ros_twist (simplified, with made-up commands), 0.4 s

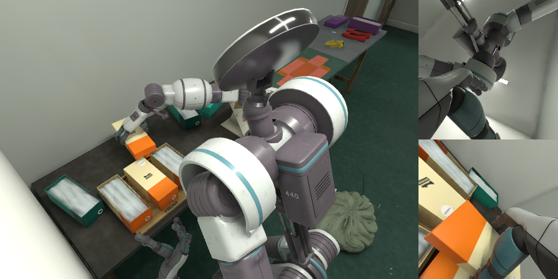R 765 29 160, 35 -8 -93, 15 99 -3, 105, tips 25 -2 155, 30 124 153, 5 123 154. L 215 306 305, 56 15 82, 60 61 -52, 119, tips 21 14 152, 30 -130 154, 6 -130 154. Base. Camera -184 508 1100, 49 -52 -70, -73 -69 0

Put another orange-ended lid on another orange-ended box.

right_twist: {linear: {x: -0.176, y: 0.178, z: 0.015}, angular: {x: -0.09, y: -0.02, z: 0.11}}
right_gripper: {position: 0.091}
right_thumb: {thumb_x: 0.000, thumb_y: 0.000, thumb_z: 0.000}
right_index: {index_x: 0.000, index_y: 0.000, index_z: 0.000}
right_middle: {middle_x: 0.000, middle_y: 0.000, middle_z: 0.000}
left_twist: {linear: {x: 0.000, y: 0.000, z: 0.000}, angular: {x: 0.00, y: 0.00, z: 0.00}}
left_gripper: {position: 0.119}
left_thumb: {thumb_x: 0.000, thumb_y: 0.000, thumb_z: 0.000}
left_index: {index_x: 0.000, index_y: 0.000, index_z: 0.000}
left_middle: {middle_x: 0.000, middle_y: 0.000, middle_z: 0.000}
cmd_vel: {linear: {x: 0.000, y: 0.000}, angular: {z: 0.000}}
